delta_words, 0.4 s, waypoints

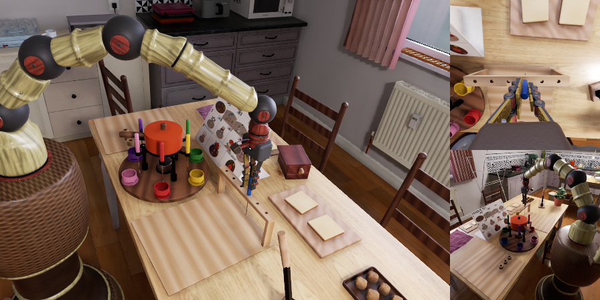R 142 739 873, 0 100 0, 56 0 -83, 13. Base. Camera 927, 4 57 82, 100 -7 0

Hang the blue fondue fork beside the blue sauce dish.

R left 6 up 130 away 7 ccw 1 close 12 B500500500
